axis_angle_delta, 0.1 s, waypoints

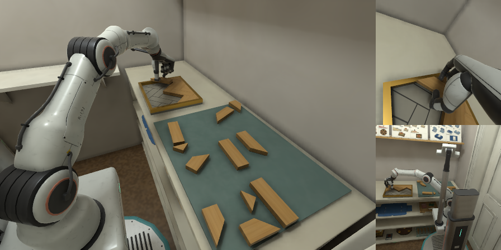R 532 706 889, 0 1 -100, 71 71 0, 22, tips 25 37 155, 24 95 157, 9 64 89, -14 61 79, -31 60 72. Base. Camera 272 -312 1326, 31 73 -61, 92 -39 0

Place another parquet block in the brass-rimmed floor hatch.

position: 0.0 0.0 -0.9; rotation: 0.06 0.09 -0.99 0.6; gripper: 0.7; thumb: 0.1 1.5 -0.6; index: 0.2 -1.4 -0.6; middle: 0.0 0.0 0.0; ring: 0.0 0.0 0.0; little: 0.1 0.0 0.0
base: 0.0 0.0 0.0
